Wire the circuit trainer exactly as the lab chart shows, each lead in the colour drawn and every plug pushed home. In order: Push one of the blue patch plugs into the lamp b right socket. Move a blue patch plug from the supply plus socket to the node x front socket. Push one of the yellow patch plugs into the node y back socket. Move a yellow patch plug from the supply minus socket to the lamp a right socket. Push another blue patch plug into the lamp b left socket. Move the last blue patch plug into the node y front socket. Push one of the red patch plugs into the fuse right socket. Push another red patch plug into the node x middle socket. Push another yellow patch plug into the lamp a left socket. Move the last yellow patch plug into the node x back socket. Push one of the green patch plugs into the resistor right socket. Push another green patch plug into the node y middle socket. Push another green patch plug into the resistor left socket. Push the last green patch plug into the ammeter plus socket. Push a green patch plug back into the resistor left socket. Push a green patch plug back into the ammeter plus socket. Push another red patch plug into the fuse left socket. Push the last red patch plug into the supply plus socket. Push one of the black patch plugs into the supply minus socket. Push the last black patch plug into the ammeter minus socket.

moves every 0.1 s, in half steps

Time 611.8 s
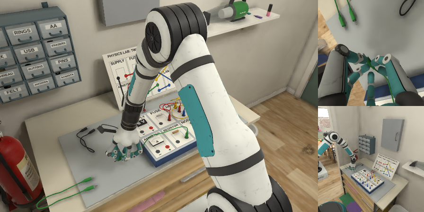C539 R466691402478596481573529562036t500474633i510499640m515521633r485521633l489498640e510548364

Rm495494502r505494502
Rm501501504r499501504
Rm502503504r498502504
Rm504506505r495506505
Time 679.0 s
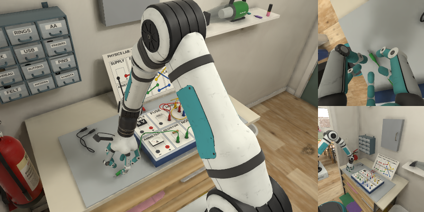C539 R465693393480596479568529568036t500474633i533489647m516521633r485521632l467489646e508545360

R504530499
hold
R502498499
hold
hold
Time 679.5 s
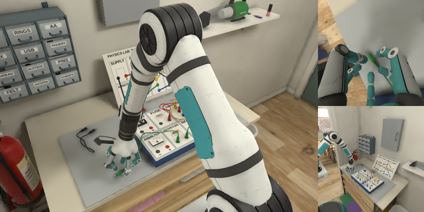C539 R465695393480596479568529568036t500474633i533489647m516521633r485521632l467489646e507548362

R501502502500494500500
R497506505500488500500
hold
hold
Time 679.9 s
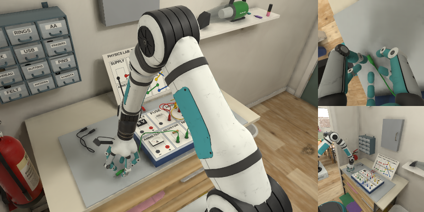C539 R465696393481596479564529571036t500474633i533489647m516521633r485521632l467489646e506549363

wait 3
Ri498501500l502501500
hold
Ri496502499l504501499
Ri496501499l504501499
Ri496501499l504501499
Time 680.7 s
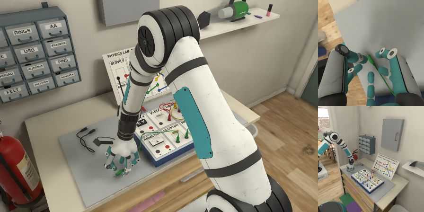C539 R465696393481596478564529571036t500474633i530490647m516521633r485521632l470490646e506549363

Ri496501499l504501499
Ri496501499l504501499
Ri496501499l504501499
Ri496501498l504501498
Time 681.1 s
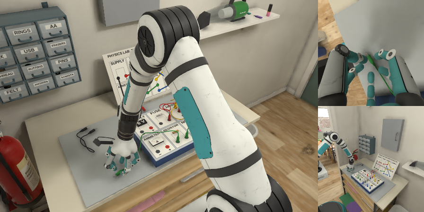C539 R465696393481596478564529571036t500474633i526491646m516521633r485521632l474491645e506549363

Ri496502498l504501498
Ri496502498l504501498
Ri496502498l504501498
R502500499l503501499
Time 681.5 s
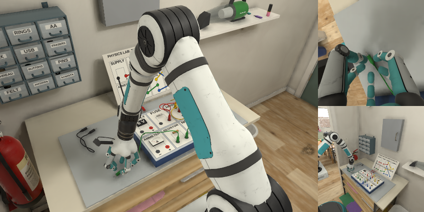C539 R465696393481596478564529571036t500474633i521493643m516521633r485521632l479493643e506549363

R502508499i497501499l503501499
R502516499i497501498l502501499
R502520499l502501499
R502518499i497501498l502501499
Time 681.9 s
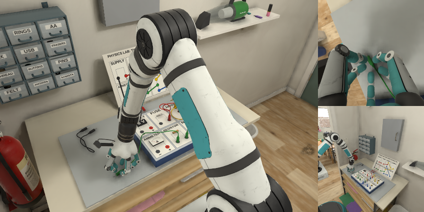C539 R465699393481596478564529571036t500474633i518494642m516521633r485521632l481494642e505551364

R502514499
R502508501l502501499
Ri498500500
R504500499l502501499
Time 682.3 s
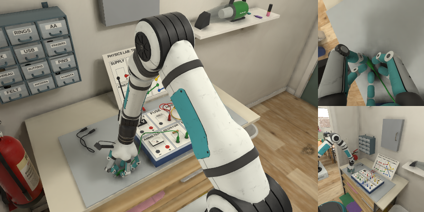C539 R465702394481596478564529571036t500474633i516495640m516521633r485521632l483495641e505553365

Ri498500500
R502502499i498501499l502501500
Ri498501499
Ri498501499l502500500
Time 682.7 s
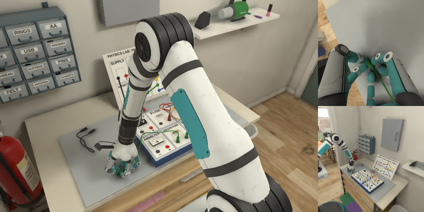C539 R465702394481596478564529571036t500474633i514495640m516521633r485521632l485495640e504553366

Ri498501499l502501499
R503500497i498501499l503501499
Ri498501499
R502500499i498501499l502501499
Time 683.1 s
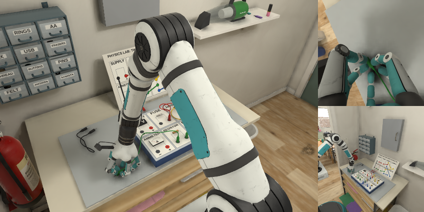C539 R465703393481596478564529571036t500474633i512496639m516521633r485521632l487496640e504553366

Rl503501498
Ri498500499
hold
Rl502500499
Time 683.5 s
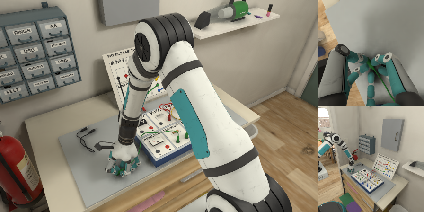C539 R465703393481596478564529571036t500474633i512496639m516521633r485521632l488496639e504554366

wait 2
R502502499
R502504499
R502504499
R502504499
hold
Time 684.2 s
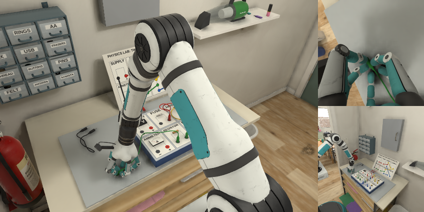C539 R465703393481596478564529571036t500474633i511496639m516521633r485521632l488496639e504554366

Ri499501500l501501500
hold
hold
Ri490504496l509503498
Ri489504495l511504495
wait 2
Ri491502494
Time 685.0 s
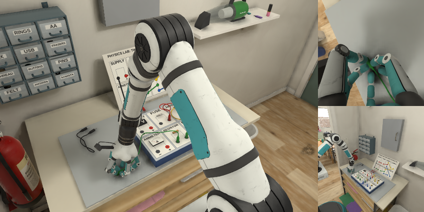C539 R465703393481596478564529571036t500474633i510497639m516521633r485521632l488497640e504554366

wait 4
R502498499
R502486499
R504470499
R504456499l510501494
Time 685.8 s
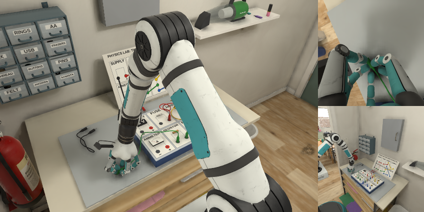C539 R465700393481596478564529571036t500474633i510499639m516521633r485521632l489498640e505552364

R502452499
R502456499
R502472499
hold
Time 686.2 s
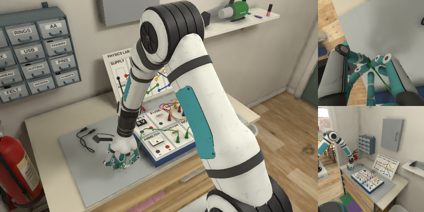C539 R465692393481596479564529571036t500474633i510499639m516521633r485521632l489498640e508546360

R502498499
hold
hold
Rm495494502r505494502
Rm500501504r499501504
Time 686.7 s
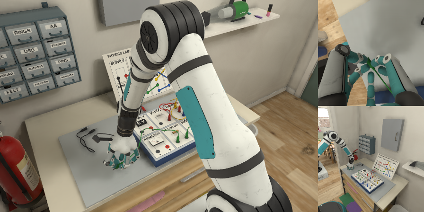C539 R465692393481596478564529571035t500474633i510499639m515520633r486520633l489498640e508546360

Rm501502504r498503504
Rm504506505r495506505
Rm504505505r496505505
Rm503504504r497504504
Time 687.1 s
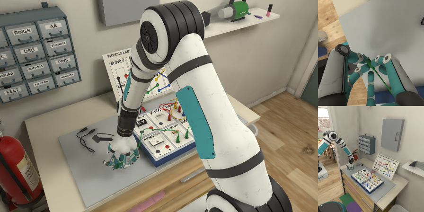C539 R465692393481596478564529571040t500474633i510499639m517524639r483524639l489498640e508546360

Rm503504504r498504504
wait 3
Rm503504504r497503504
hold
Rr497503503
hold
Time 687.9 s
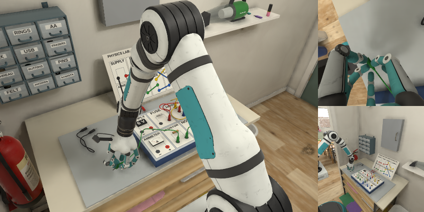C539 R465692393481596478564529571053t500474633i510499639m523531647r477531647l489498640e508546360

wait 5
Rm495494502r505494502
hold
Rm495494502r505494502
Rm496493501r505493501
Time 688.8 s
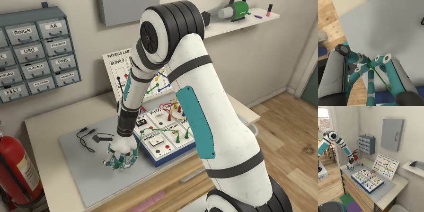C539 R465692393481596478564529571044t500474633i510499639m519526649r481526649l489498640e508546360

Rm496493501r505493501
Rm496493501r505493501
Rm495494500r505493500
hold
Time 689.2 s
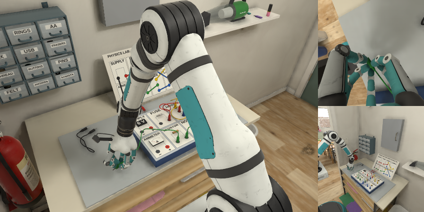C539 R465692393481596478564529571031t500474633i510499639m514519650r487518650l489498640e508546360

hold
Rm494491498r506491498
Rm494491498r506491498
Rm494491497r506491497
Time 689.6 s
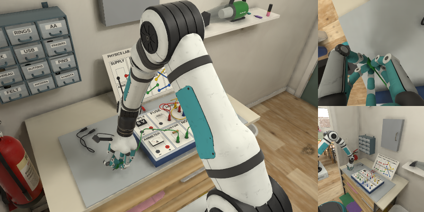C539 R465692393481596478564529571020t500474633i510498639m508511649r492511649l489498640e508546360

Rm496494497r505493496
Rm494492496r506491495
Rr506492495
hold
hold
